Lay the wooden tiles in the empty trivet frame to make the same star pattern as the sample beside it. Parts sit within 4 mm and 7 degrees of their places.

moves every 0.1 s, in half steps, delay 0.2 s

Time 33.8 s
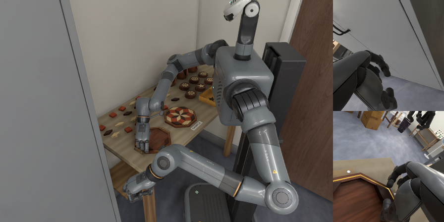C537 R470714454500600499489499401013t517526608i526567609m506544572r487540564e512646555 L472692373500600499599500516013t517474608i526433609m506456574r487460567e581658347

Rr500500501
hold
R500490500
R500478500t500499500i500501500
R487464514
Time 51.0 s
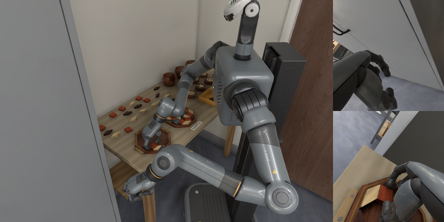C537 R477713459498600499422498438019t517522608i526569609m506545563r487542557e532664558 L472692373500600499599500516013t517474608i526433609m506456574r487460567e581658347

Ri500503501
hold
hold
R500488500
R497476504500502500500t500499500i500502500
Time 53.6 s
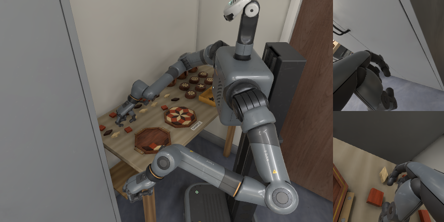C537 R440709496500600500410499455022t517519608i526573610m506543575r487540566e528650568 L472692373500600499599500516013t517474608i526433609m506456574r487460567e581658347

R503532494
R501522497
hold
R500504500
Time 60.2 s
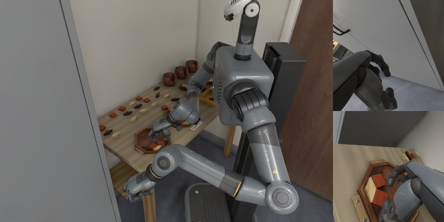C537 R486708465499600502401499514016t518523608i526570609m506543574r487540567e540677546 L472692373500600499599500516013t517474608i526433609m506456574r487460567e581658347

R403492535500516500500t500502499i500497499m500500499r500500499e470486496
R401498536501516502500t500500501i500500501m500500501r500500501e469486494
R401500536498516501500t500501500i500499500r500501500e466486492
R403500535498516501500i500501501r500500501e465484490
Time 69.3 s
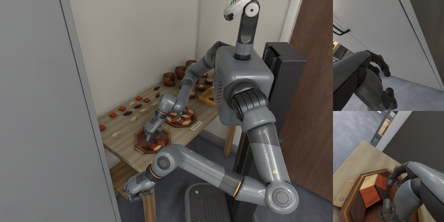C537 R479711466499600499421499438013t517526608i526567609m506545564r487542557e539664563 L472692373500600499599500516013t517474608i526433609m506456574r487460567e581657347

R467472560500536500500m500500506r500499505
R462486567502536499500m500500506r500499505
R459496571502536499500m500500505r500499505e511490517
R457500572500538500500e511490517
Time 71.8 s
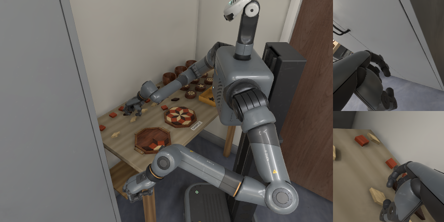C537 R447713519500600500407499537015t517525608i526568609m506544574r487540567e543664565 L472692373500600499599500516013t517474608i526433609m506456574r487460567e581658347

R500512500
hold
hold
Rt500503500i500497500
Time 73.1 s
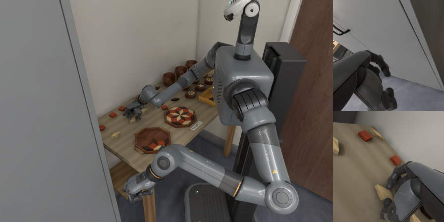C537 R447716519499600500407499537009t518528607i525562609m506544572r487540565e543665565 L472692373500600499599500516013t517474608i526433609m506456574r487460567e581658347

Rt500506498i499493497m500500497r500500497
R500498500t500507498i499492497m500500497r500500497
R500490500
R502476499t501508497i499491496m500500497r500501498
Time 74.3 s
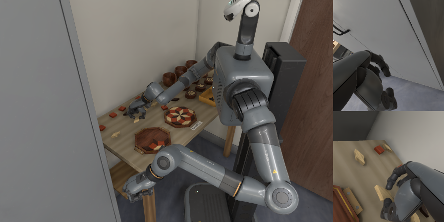C537 R457705500499600500404499527009t517528608i525561610m506545564r487542557e541667561 L472692373500600499599500516013t517474608i526433609m506456574r487460567e581658347

R544504414500488500500
R544508414500486500500
R541514420500488500500
R535516431499490498500
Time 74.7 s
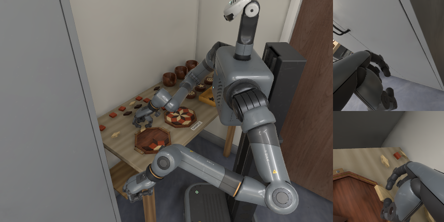C537 R466705483499600500402499518009t517528608i525561610m506545563r486543557e538671555 L472692373500600499599500516013t517474608i526433609m506456574r487460567e581658347

R526514452499492498500
R514510472
R508506489498498501500
R503502496
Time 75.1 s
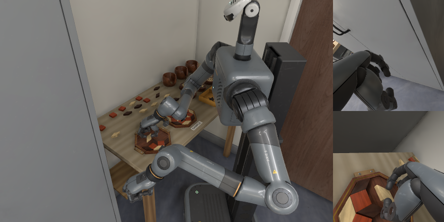C537 R473708468500600501401500510009t517528608i525561610m506545563r486543557e536675546 L472692373500600499599500516013t517474608i526433609m506456574r487460567e581658347

hold
hold
R498504501e496496505
R499510503497502499500
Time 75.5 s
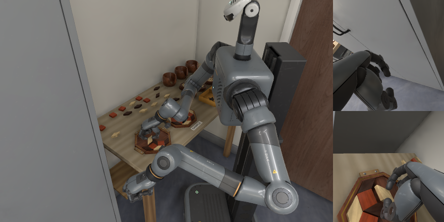C537 R474709466499600500400499510009t517528608i525561610m506545563r486543557e537675546 L472692373500600499599500516013t517474608i526433609m506456574r487460567e581658347

R499514503
R501516502
R504516500
R506512499
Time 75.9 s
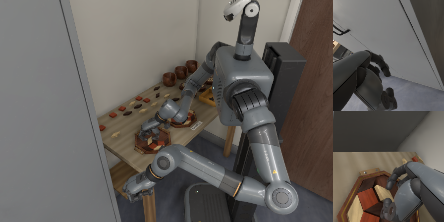C537 R474711467500600499401500511009t517528608i525561610m506545563r486543557e537675547 L472692373500600499599500516013t517474608i526433609m506456574r487460567e581658347

R504508498
hold
hold
Rt501506497i500494496
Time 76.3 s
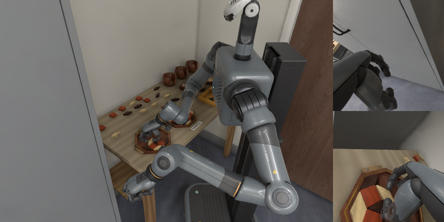C537 R475713467499600499401500511009t517528608i525561610m506545563r486543557e538676547 L472692373500600499599500516013t517474608i526433609m506456574r487460567e581658347

Rt500502499i500498499
Rt500499500i500501500
Rt500498500i500501500
Rt500497500i500502500
Rt500497500i500503500
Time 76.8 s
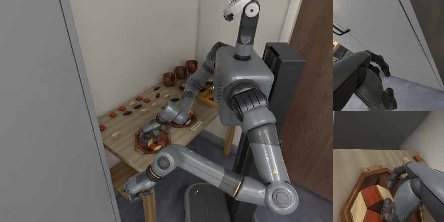C537 R475713466500600499401500511010t517527608i525562610m506545563r486543557e538676547 L472692373500600499599500516013t517474608i526433609m506456574r487460567e581658347

Rt500497500i500503500
hold
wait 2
R500488500500498500500
R497474504500496500500t500497500i500505500m500500502r500499502
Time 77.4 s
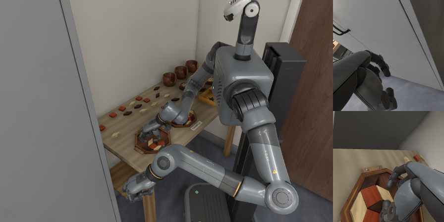C537 R475713466500600499401500511015t517523608i526565610m506545563r486543557e538676547 L472692373500600499599500516013t517474608i526433609m506456574r487460567e581658347

R481460520500488500500t500495500i501508500m500499505r500499505
R461456537502482499500t500497500m500498507r500499505
R446470555502476499500m500499507r500499506e486456553
R432486567500474500500m500500506r500499505e491450562
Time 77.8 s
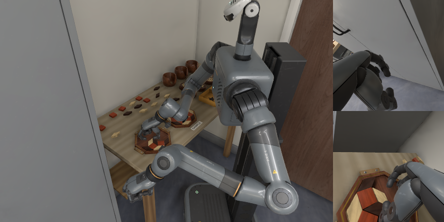C537 R472707469500600499400500504021t517520608i526571610m506544567r487542560e536672551 L472692373500600499599500516013t517474608i526433609m506456574r487460567e581658347

R426496573498472501500r500499504e496450559
R427500575500472500500m500500502e497452552
R427498575501474502500m500500501e492450543
R428500572500474500500
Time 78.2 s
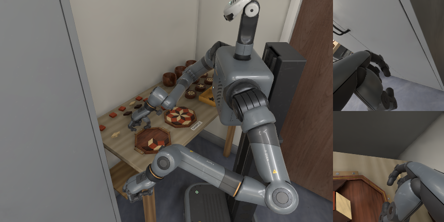C537 R457704484500600499401500484022t517519608i526573610m506544574r487540566e534661563 L472692373500600499599500516013t517474608i526433609m506456574r487460567e581658347

R426500573500474500500
R426500573500474500500
R427500575500472500500
R427502575499472503500
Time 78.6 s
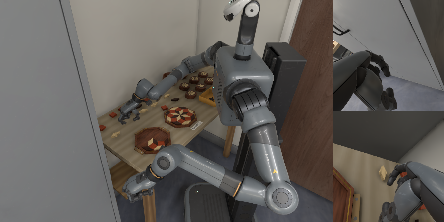C537 R441704500500600500406500465022t517520608i526573610m506544574r487540566e531651569 L472692373500600499599500516013t517474608i526433609m506456574r487460567e581658347

R426502573499474503500
R429506571500474500500
R434508566500474500500
R441512558501478502500
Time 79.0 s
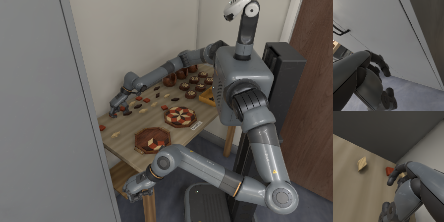C537 R427704514500600500414500449022t517520608i526573610m506544574r487540566e526645570 L472692373500600499599500516013t517474608i526433609m506456574r487460567e581658347

R457512542501484502500
R475510525500490500500
R491504512500494500500
hold
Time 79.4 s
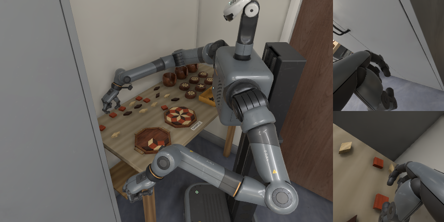C537 R414707526500600500423500436022t517520608i526573610m506544574r487540566e517642564 L472692373500600499599500516013t517474608i526433609m506456574r487460567e581658347

hold
hold
R501508502
R499516503503500501500
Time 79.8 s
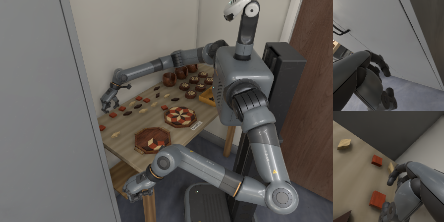C537 R413707528500600499425499434022t517520608i526573610m506544574r487540566e515642563 L472692373500600499599500516013t517474608i526433609m506456574r487460567e581658347

R501528502
R500534500500502500500
R500532500
R500522500
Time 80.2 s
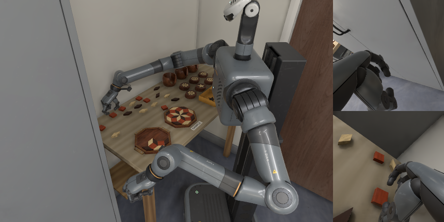C537 R413712528500600500425500434022t517520608i526573610m506544574r487540566e515643562 L472692373500600499599500516013t517474608i526433609m506456574r487460567e581658347

hold
R501502502
R501500502t501503500i500496500
Rt500505500i499494500
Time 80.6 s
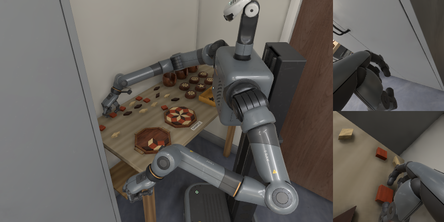C537 R413716528500600500425500434022t517520608i526573610m506544574r487540566e515645560 L472692373500600499599500516013t517474608i526433609m506456574r487460567e581658347

hold
Ri499494499
Rt500498500i500498499
Rt501501499i500496498m500500499r500500499
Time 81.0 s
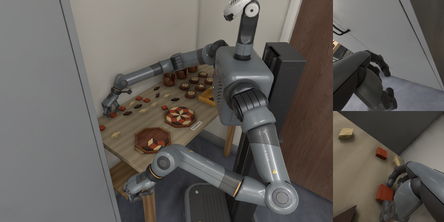C537 R413716528500600500424500434016t517523608i526568610m506544574r487540566e515645560 L472692373500600499599500516013t517474608i526433609m506456574r487460567e581658347

Rm500500497r500500498
Rt501504499i500496499r500500497
Rt500505499m500500497r500500497
Rt500505498i499494498m500500497r500500497
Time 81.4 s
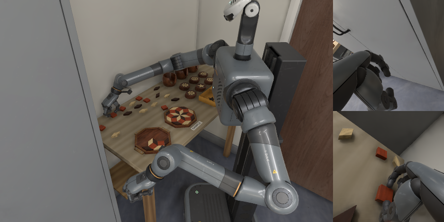C537 R413716528500600500424500434016t517523608i526567609m506544572r487540564e515645560 L472692373500600499599500516013t517474608i526433609m506456574r487460567e581658347

Rt500506498m500500497r500500497
Ri499493497m500500497
Rt501507497i500492497m500500497r500501498
R500494500
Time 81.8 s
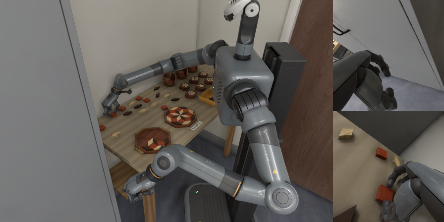C537 R413715528500600500424500434015t517523608i526567609m506544568r487540561e515645560 L472692373500600499599500516013t517474608i526433609m506456574r487460567e581658347

R500484500i499491497m500500497r500501498
R506466490500494500500
R519450473500486500500i499491496m500501498r500501498
R537452455500480500500
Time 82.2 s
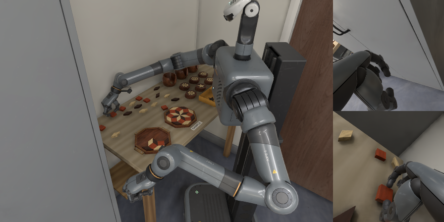C537 R414712527500600500426500433015t517524608i526567610m506544565r487541559e516644561 L472692373500600499599500516013t517474608i526433609m506456574r487460567e581658347

R553470434500478500500e518486524
R562488422500476500500
R565496419500476500500
R565500419499476498500
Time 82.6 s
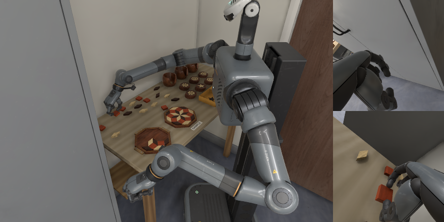C537 R424705514499600501437500422015t517524608i526567610m506545564r487542557e519641566 L472692373500600499599500516013t517474608i526433609m506456574r487460567e581657347

R563500420499474498500
R563500420500474500500
R565502419500474500500
R566500420499476498500
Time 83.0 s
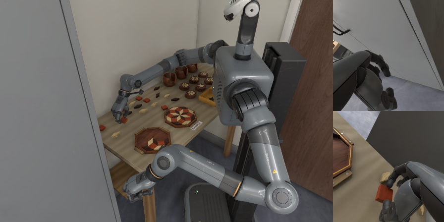C537 R438705497499600501453500412015t517524608i526567610m506545564r487542557e521643567 L472692373500600499599500516013t517474608i526433609m506456574r487460567e581657347

R565500419499476498500
R565502419500476500500
R563506420500474500500e485510481
R560510423499476498500
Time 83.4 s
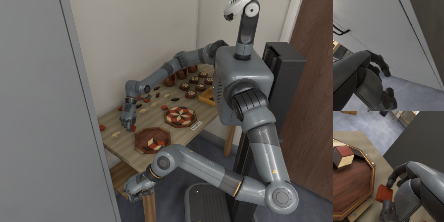C537 R452705479499600501470500405015t517524608i526567610m506545564r487542557e520646564 L472692373500600499599500516013t517474608i526433609m506456574r487460567e581658347

R555516431500478500500
R544516444500482500500
R530512463500488500500
R516508480499494498500
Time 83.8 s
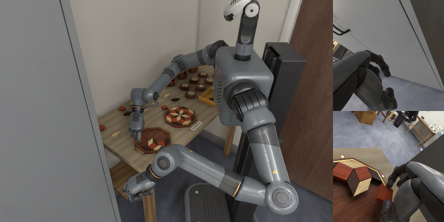C537 R463708464499600501486501401015t517524608i526567610m506545564r487542557e517650559 L472692373500600499599500516013t517474608i526433609m506456574r487460567e581658347

hold
hold
hold
R499502503499500503500
R499504503497500504500
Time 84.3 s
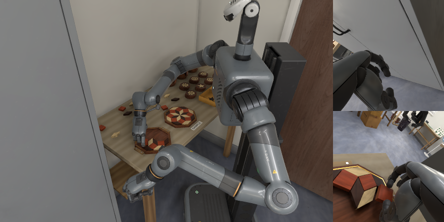C537 R466709461500600501489501401015t517524608i526567610m506545564r487542557e517651558 L472692373500600499599500516013t517474608i526433609m506456574r487460567e581658347

R500508500497500504500
R500510500
R504510500
R506508499
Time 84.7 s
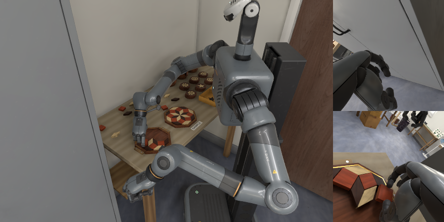C537 R465710462498600499489499401015t517524608i526567610m506545564r487542557e518651558 L472692373500600499599500516013t517474608i526433609m506456574r487460567e581658347

R504508498
R502508499
R502506499
hold
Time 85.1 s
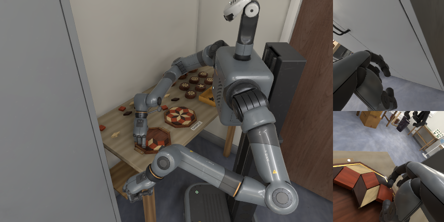C537 R466713461497600499489499401015t517524608i526567610m506545564r487542557e518652558 L472692373500600499599500516013t517474608i526433609m506456574r487460567e581658347

hold
Rt500505498i500493497r500501499
Rt500502499i500498499r500500499
Rt500499500i500501500r500499500
Rt500498500r500499501
Rt500497500i500502500
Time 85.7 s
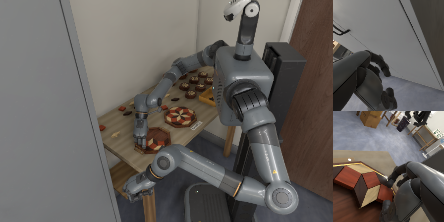C537 R466713461497600499489499401015t517524608i526567610m506545564r486543557e518652558 L472692373500600499599500516013t517474608i526433609m506456574r487460567e581658347

Rt500497500i500503500
Ri500504500
Ri500504500
Ri500503500
